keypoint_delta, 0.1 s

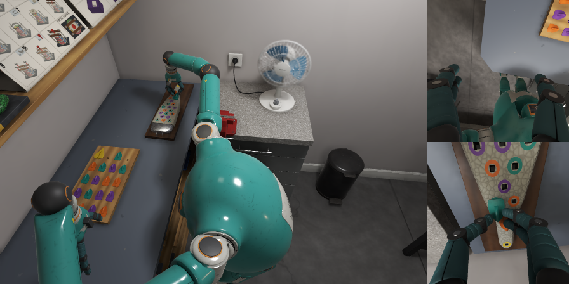R -237 919 1274, 1 99 10, -98 -1 20, 15, tips 0 -16 146, 12 15 147, -12 17 147. L -353 719 298, 0 100 0, -2 0 100, 126, tips 0 75 145, 12 -74 147, -12 -74 147. Base. Camera 1002, -1 73 69, 100 2 0

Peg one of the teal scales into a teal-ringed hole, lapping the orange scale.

R492488482504499500495499502t500500500i500500500m500500500 L500500500 B500500500
